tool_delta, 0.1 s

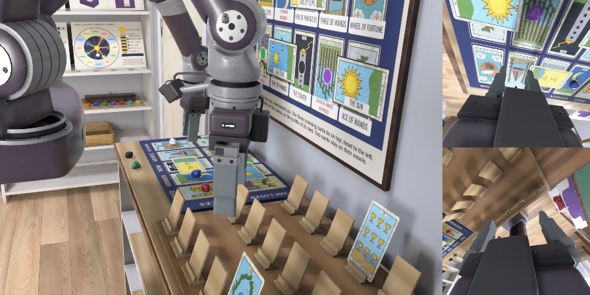R 19 270 577, -1 100 0, -17 0 -99, 94. L -82 410 1249, -8 100 -2, 33 1 -94, 42. Base. Camera 481, 1 34 94, 100 -2 0

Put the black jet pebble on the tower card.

R500500500 L433492506501494500500 B500500500
